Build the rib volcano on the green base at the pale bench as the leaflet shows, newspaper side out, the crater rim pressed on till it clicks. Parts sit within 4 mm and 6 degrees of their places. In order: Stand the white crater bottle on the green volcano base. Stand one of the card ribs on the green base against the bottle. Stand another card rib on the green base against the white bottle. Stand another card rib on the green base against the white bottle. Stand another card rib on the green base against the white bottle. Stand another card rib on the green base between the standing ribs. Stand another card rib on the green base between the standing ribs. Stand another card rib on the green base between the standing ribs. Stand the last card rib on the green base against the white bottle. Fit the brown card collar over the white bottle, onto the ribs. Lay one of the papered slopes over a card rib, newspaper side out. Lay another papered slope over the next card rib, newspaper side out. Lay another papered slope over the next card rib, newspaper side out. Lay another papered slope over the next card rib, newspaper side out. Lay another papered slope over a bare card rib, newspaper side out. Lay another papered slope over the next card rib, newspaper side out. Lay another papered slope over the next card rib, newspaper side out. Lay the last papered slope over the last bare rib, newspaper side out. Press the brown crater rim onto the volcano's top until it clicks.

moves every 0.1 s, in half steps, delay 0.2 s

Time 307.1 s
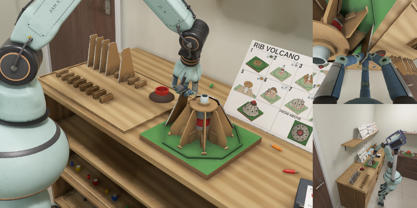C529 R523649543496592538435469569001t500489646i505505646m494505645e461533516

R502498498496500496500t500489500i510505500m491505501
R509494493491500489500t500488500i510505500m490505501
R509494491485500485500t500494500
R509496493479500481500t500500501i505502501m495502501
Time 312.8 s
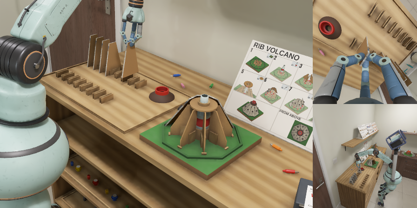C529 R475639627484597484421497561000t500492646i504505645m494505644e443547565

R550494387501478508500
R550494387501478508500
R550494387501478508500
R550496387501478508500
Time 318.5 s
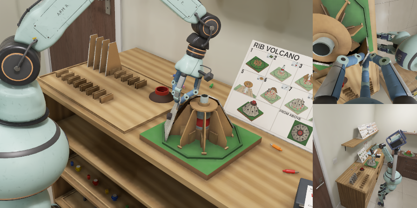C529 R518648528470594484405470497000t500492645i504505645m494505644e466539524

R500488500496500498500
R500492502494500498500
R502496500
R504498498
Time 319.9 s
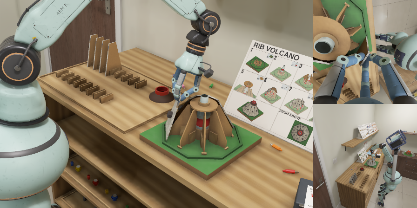C529 R518646528471594481405470498000t500492645i504505645m494505644e465538524

R500512502
R496508504
R494504504
R496502504
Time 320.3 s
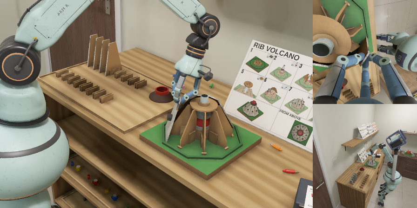C529 R517648528471594481405470498000t500492645i504505645m494505644e466539525

R500504502
R500504500
hold
hold
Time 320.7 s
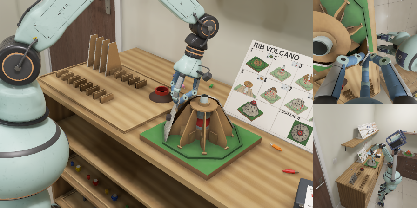C529 R517649528471594481404470498000t500492645i504505645m494505644e466539525

R498502500t500519488i478485481m522487483
Rt500499500i499500500m501500500
R496502500t500498500i502501500m498501500
Rt500496500i503502500m497502500
R504500500498498496500t500490500i511505500m491504500
R512496501499498490500t500488500i511504500m492504501
R514494503499500480500t500492500i509503500m492503501
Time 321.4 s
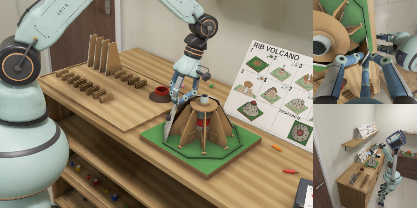C529 R516649528471594481404470498005t500488646i506507646m492507645e466539525

R514496501500500472500t500498500i505501500m495502501
R510500501500500470500m497501501
R508500501500500472500
R508500501500500476500
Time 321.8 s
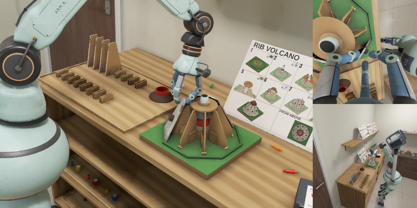C529 R520648529487597480401487498025t500478646i517510646m483511646e460534525

R508496501499500480500
R506480500
R500462504500500496500
R486458521502504498500
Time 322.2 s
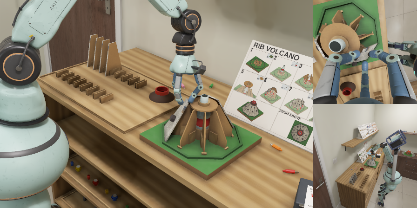C529 R522648529503598480400503498026t500478646i518511646m482511646e455530524

R473462546504508498500
R459472573506512496500
R449482593508514495500
R443488602508516495500
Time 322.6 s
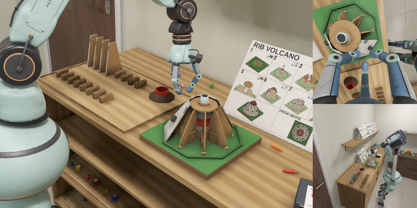C529 R518639536505598482400505502026t500478646i518511646m482511646e447526526

R438492610510518497500
R440494610512520497500
R440496612512520495500
R438498612510518495500
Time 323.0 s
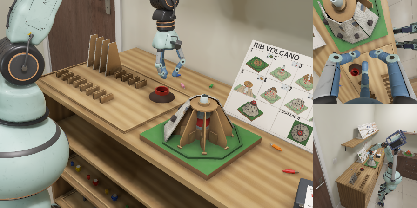C529 R506637559507599487402509515026t500478646i518510646m482511646e440524531

R438498612510518497500
R438498612512518499500
R438500612512520499500
R438500610512520497500
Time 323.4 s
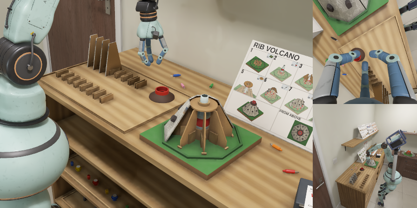C529 R492636584510599493405512530026t500478646i518510646m482511646e435525538

R438500612512518497500
R440502610512518499500
R440502610514518499500
R438504612514518499500
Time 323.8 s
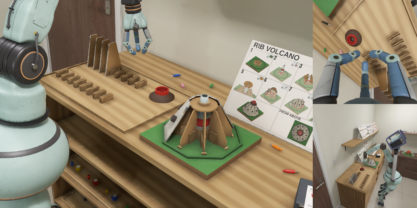C529 R481636605512599498410512543026t500478646i518510646m482511646e433527545

R438504610512518499500
R440504610512518499500
R440506610512518499500
R443508602512518499500
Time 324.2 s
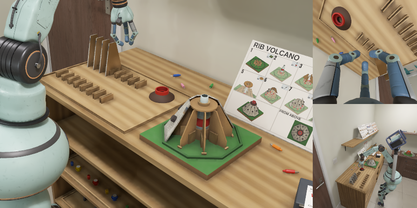C529 R466636633514599505419509557026t500478646i518511646m482511646e429535559

R447512593512516499500
R456516577510512499500
R468520560508510501500
R481528537
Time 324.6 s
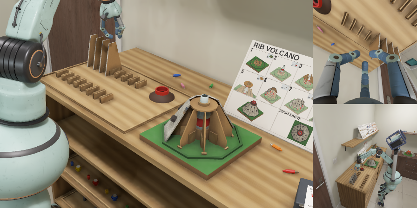C529 R454638655516598511427505568026t500478646i518511646m482511646e424544571

R495532514
R500520502
R500508498
hold
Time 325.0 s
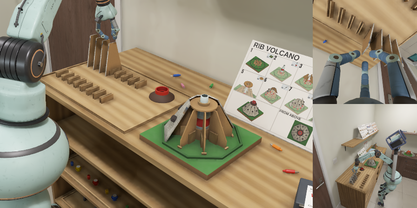C529 R450644661516598512429503571026t500478646i518510646m482511646e424549575

hold
R502500500
hold
hold
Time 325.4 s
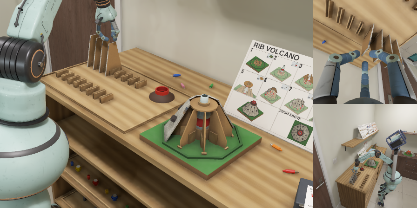C529 R450644661516598513429503571026t500478646i518510646m482511646e424548575

hold
R500514500502502500500t500504500i497498500m503498500
R502526500
R502530500t500504500i497498500m504498500
R500526500t500504500i497498500m504498500
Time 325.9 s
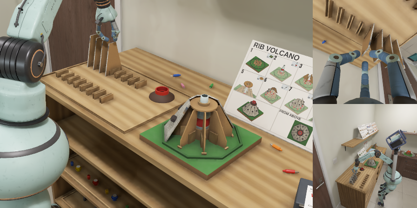C529 R450647661516598513430502571023t500481646i517510646m483510646e424549576

R500520500t500504500i497498500m504498500
R500514500t500504500i497498500m504497500
Rt500504500i496498500m504497500
Rt500504500i496498500m504497500
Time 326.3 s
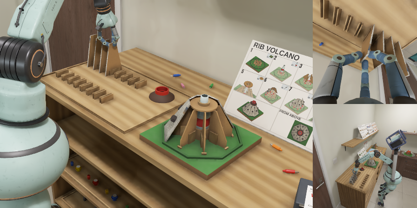C529 R451652661516598513430502571013t500486646i513508646m487508646e424551577

Rt500504500i496498500m504497500
R500498500t500499500i496497500m500499500
R500486500i496497500
R500470498i495497499m499500499
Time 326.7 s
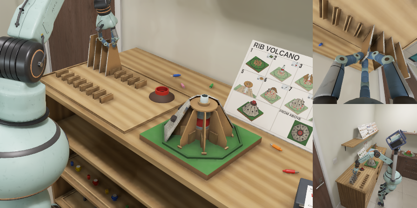C529 R451652661516598513430502571006t500488647i510506647m491506647e424551577

R502452494500502500500t500509496i492495494m510494494
R509438489500506500500t500524487i476486480m527485480
R528434468500518502500t500534475i466479463m537479462
R548438445500528502500t500535472i463477456m538477456
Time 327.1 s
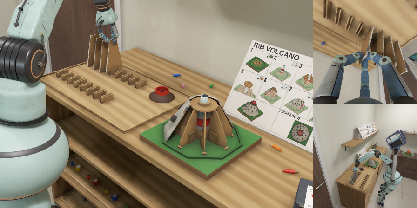C529 R451644660517598513431502572002t500488646i505504646m493504645e424547574

R563448426500538502500m538477457
R572456415502544504500t500533473
R579464407502548504500
R579468405500548502500
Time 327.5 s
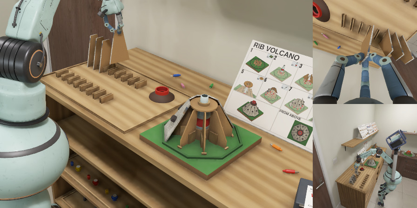C529 R462632647518598510450500586000t500491645i504504645m495504644e428536562

R581472405500550500500
R583476406500550500500
R583478406502550500500
R583480404502550498500
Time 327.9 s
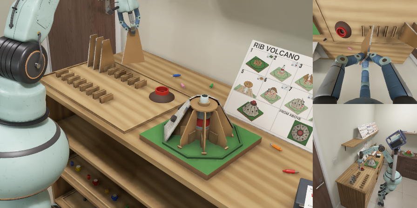C529 R480625626519598505485498599000t500491645i504504645m495504644e432529550

R581482401500550498500
R581484403500550498500
R583484406502550496500
R581484405502550494500
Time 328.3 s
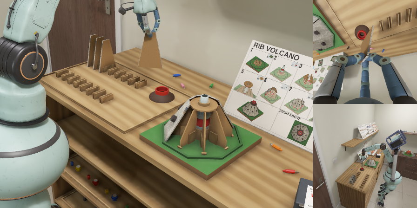C529 R498620604520598499523496597000t500491645i504504645m495504644e436526541

R581484405502550494500
R581486403502550494500
R581488403502550494500
R581490403503548492500
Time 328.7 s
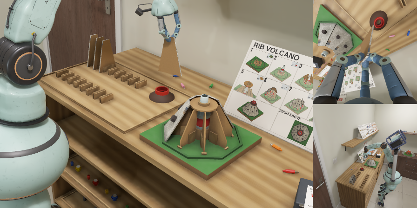C529 R516617583522597493558493581000t500491645i504504645m495504644e440525534

R583496404505550490500
R583500404505550490500
R583508404503548490500
R581516405503548490500
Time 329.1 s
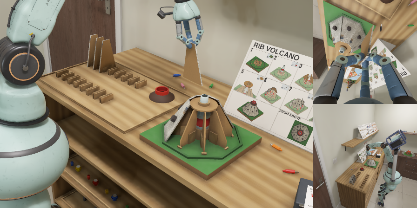C529 R534615561523597488584487553000t500491645i504504645m495504644e448527530

R579530407505546488500
R576544411505544488500
R565560426503538490500
R550574443503528492500
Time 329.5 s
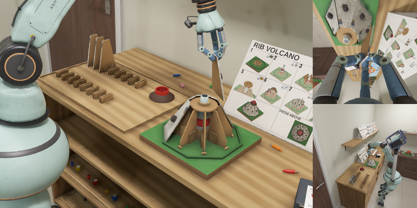C529 R551620540524595483596479520000t500491645i504504645m495504644e459534526

R530578466502518494500
R515570485500508496500
R506558494
R502544498500500498500
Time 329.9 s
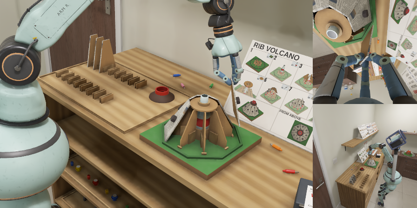C529 R561636529525595480597475500000t500491645i504504645m495504644e468541524

R500524502
hold
hold
hold
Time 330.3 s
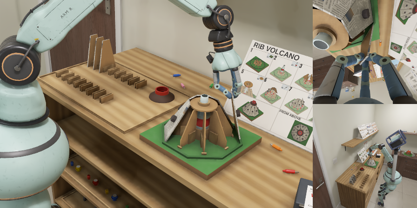C529 R561643528525595479597474499000t500491645i504504645m495504644e470543525

hold
R494508498500500496500
R488516497503498492500
R488520499
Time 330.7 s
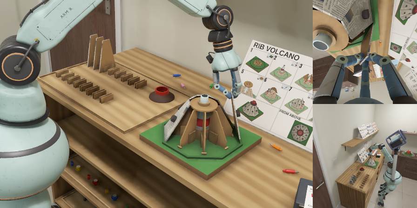C529 R561644528527594480596473500000t500491645i504504645m495504644e470543525

R494522500
R500518502
R504510502
R504506502
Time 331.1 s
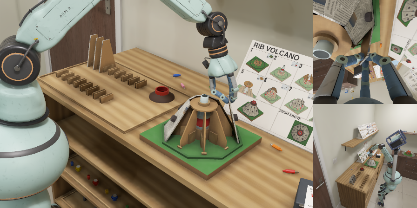C529 R559648528529594481596471500000t500491645i504504645m495504644e469543525

hold
R500502500
hold
R500502500
hold
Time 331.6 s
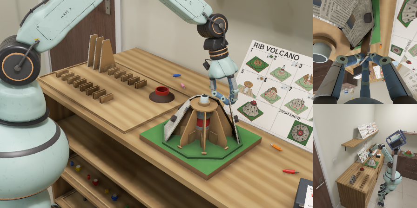C529 R560649529529594481596471500000t500491645i504504645m495504644e470543525

Rt500526482i470481470m531481471
Rt500509495i488492492m512493492
R502502500t500499500i501500500m499500500
R504502500t500497500i502501500m498501500
Rt500496500i504502500m496502500
R496498498500500506500t500489500i510505500m491505500
R490494499499500512500t500488501i510505501m491504501
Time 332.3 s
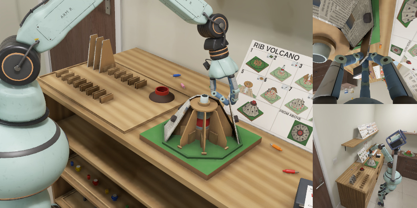C529 R560649529529594481596471500005t500487646i507506645m492506645e470544525

R488496501498500522500t500494501i509504501m492503501
R488498499500500528500t500500501
R492500499500500530500t500502500
R492502499500500528500
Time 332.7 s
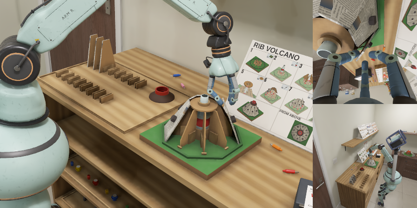C529 R557649529514597480599485500026t500478647i517511646m483510646e473547525

R490502501500500524500
R490496499501500520500
R494480500
R496464504500498504500
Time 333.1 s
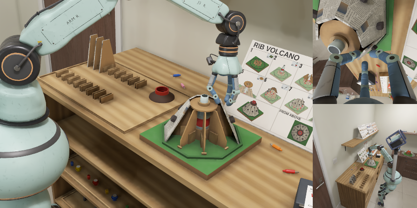C529 R555648529496598481600504501026t500479646i518511646m482510646e478554525

R482456521502490502500
R465460544504480502500
R447472566506470502500
R434482582506462502500
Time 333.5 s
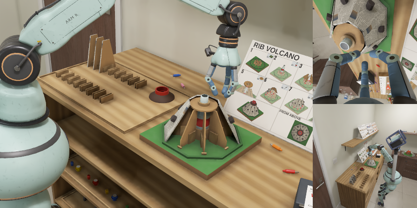C529 R552641532495598482600506506026t500479646i518511646m482510646e476551525

R425488591506456504500
R421492597508454505500
R421494599508452503500
R421494599508452503500
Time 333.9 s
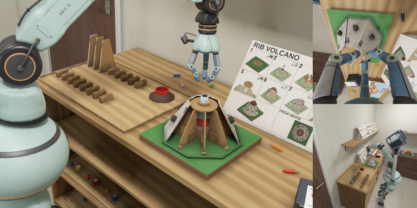C529 R535637553499599486591507540026t500479646i518511646m482510646e462539532

R419496597506454502500
R419498599506452502500
R421498599506452500500
R421500599506452500500
